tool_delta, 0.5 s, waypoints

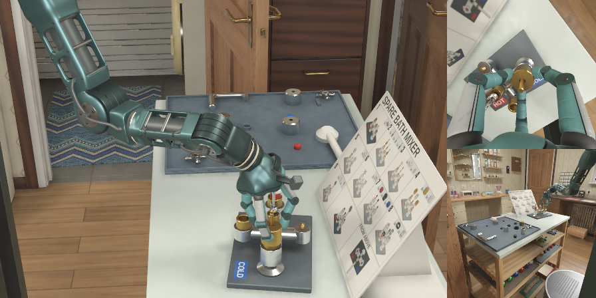R 88 841 1199, 20 98 -8, -94 17 -31, 34, tips 0 -25 152, 24 14 152, -20 12 150. Base. Camera 956, 0 48 88, 100 1 0

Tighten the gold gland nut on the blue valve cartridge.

R503500500500501501502t500499500i501501500m498500500 B500500500
